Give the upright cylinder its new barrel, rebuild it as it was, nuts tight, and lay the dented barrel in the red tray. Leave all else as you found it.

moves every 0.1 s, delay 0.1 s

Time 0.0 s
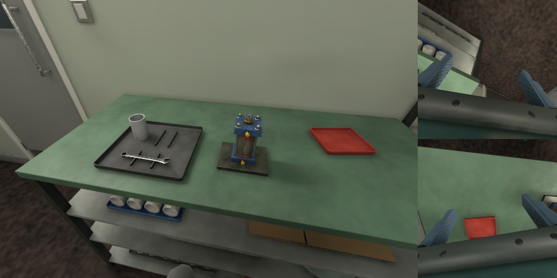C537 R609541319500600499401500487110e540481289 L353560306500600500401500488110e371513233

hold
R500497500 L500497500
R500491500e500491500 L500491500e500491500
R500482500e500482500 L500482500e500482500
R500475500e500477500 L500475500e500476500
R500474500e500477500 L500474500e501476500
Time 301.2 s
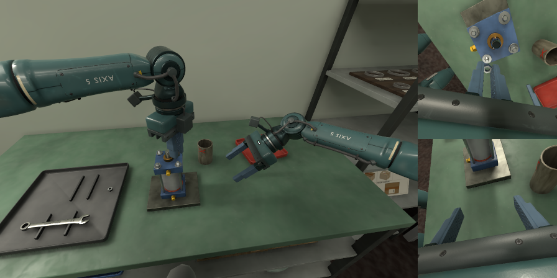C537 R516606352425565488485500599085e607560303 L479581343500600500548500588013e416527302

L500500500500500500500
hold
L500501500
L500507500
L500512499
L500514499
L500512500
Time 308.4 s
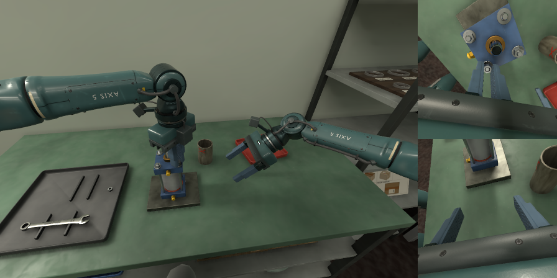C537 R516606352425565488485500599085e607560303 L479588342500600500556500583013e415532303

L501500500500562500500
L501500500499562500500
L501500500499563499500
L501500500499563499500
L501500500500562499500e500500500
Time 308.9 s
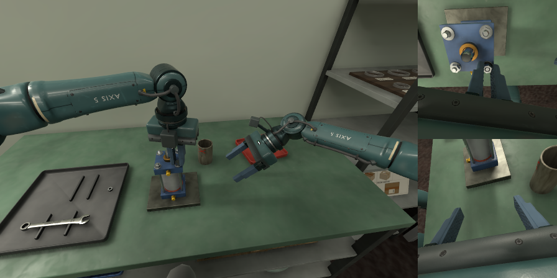C537 R516606352425565488485500599085e607560303 L479588342500600500599500487013e415535304

L501500500500562499500
L501500500499562499500
L501500500499562499500
L501500500499562499500
L501500500500563499500
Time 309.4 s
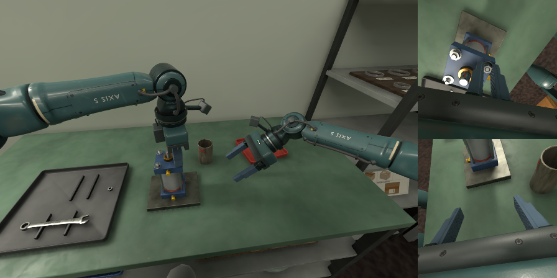C537 R516606352425565488485500599085e607560303 L479588342500600500520500402013e415536304

L501500500500563500500
L501500500499562500500
L501500500499562500500
L501500500499563499500
L501500500499562499500
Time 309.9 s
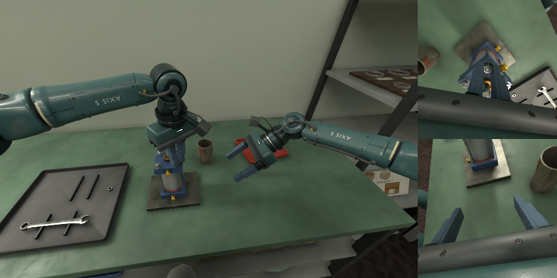C537 R516606352425565488485500599085e607560303 L479588342500600500421500439013e415538304

L501500500499562499500
L501500500499562499500
L501500500500562499500
L501500500500559500500
L501500500500537500500
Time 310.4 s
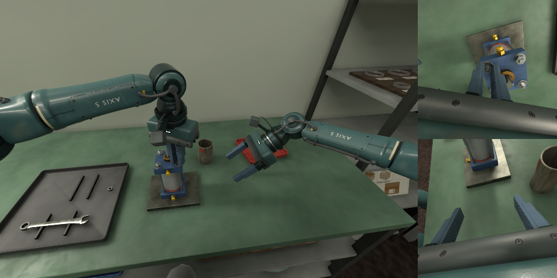C537 R516606352425565488485500599085e607560303 L479588342500600500411500545013e415539304

L501500500500515500500
hold
hold
L501500500500483500510
L501500500500465500508e499496499
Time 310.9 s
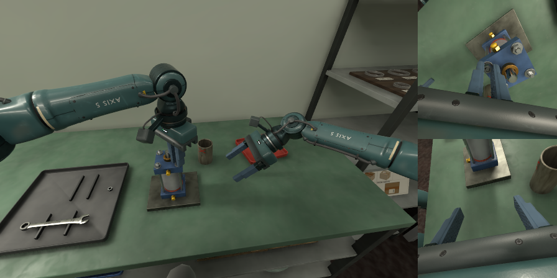C537 R516606352425565488485500599085e607560303 L479588342500600500422500563013e415540304

L500500500500450500500
L499500500501442500500
L499500500501438500500
L500500500500438500500
L500500500500438500500
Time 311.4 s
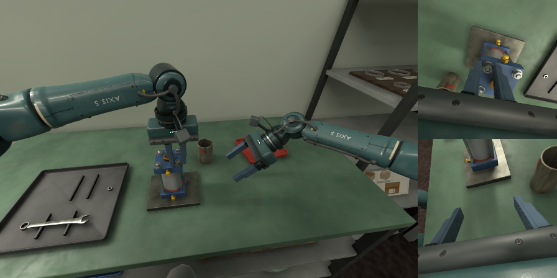C537 R516606352425565488485500599085e607560303 L479588342500600500404500472021e415538304

L500500500500439501500
L500500500501438501500
L500500500501438500500
L500500500501438500500e499493499
L500500500500438500500
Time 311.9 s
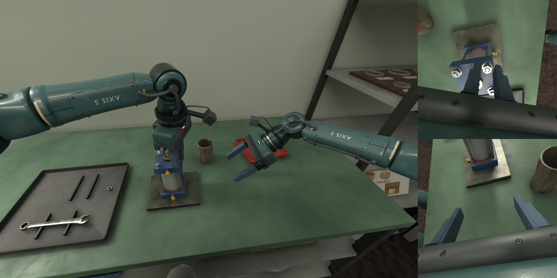C537 R516606352425565488485500599085e607560303 L479588342500600500484500401021e415537304

L501500500500438500500
L500500500501438500500
L500500501501438501500
L500500500500438501500
L500500500500437500500
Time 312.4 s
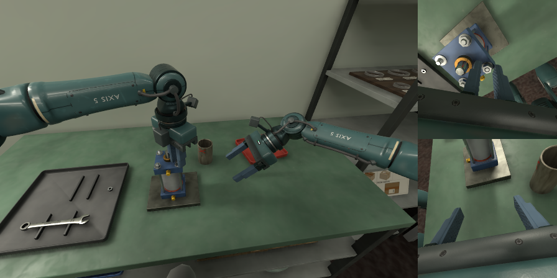C537 R516606352425565488485500599085e607560303 L479589343500600500582500442021e415535304

L500500500501437500500
L500500500501438501500
L500500500500438501500
L500500500500438500500e500493499
L500500500501438500500
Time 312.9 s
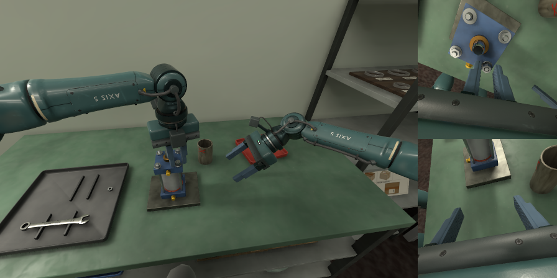C537 R516606352425565488485500599085e607560303 L479589343500600500587500548021e415533303

L500499500501438501500
L500500500500442501500
L500500500500463500500
L500500500500485500500
hold
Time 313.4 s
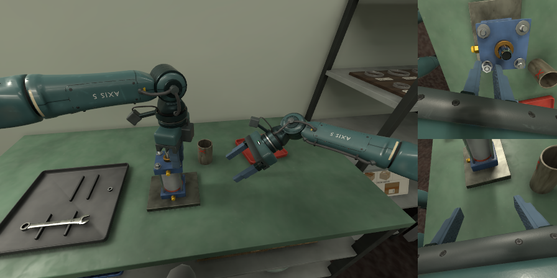C537 R516607352425565488485500599085e607560303 L479589342500600500517500599021e416531303

L500500500
L500500500500503500489
L500500500500517500500
L500500500500533499500
L500500500500548499500
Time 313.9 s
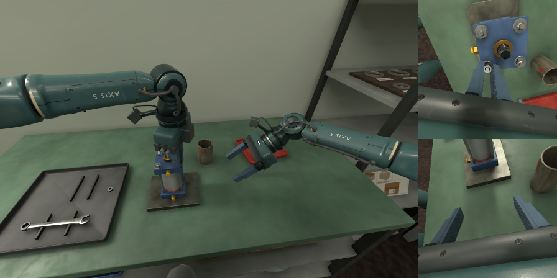C537 R516606352425565488485500599085e607560303 L479589343500600500532500595013e416531303

L500500500500557500500
L500500500500561500500
L500500501499561500500
L500500501499562499500
L501500501499562499500
